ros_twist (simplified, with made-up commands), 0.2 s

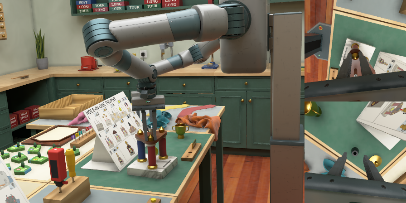R 626 -339 81, 0 0 -100, 86 50 0, 56. L 399 182 166, 0 0 -100, 93 36 0, 24. Base. Camera -126 1547 642, 34 -91 -22, -94 -34 -6

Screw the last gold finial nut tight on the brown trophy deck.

right_twist: {linear: {x: -0.003, y: -0.002, z: -0.111}, angular: {x: 0.00, y: 0.00, z: 0.00}}
right_gripper: {position: 0.056}
left_twist: {linear: {x: 0.000, y: 0.000, z: 0.000}, angular: {x: 0.00, y: 0.00, z: 0.00}}
left_gripper: {position: 0.000}
cmd_vel: {linear: {x: 0.000, y: 0.000}, angular: {z: 0.00}}
